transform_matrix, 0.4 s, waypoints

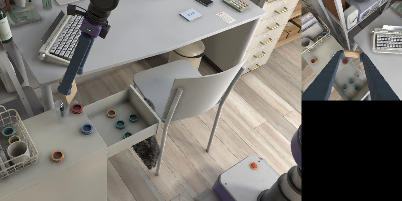R 737 693 78, 25 22 -94, 66 -75 0, 89. Camera -61 994 918, 50 -44 -75, -56 -82 11
matrix: 0.707 0.663 0.247 0.737 0.624 -0.749 0.224 0.693 0.333 -0.005 -0.943 0.078; gripper: 0.089

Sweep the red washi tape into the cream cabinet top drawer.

matrix: 0.665 0.713 0.221 0.707 0.673 -0.701 0.235 0.680 0.323 -0.007 -0.947 0.073; gripper: 0.080
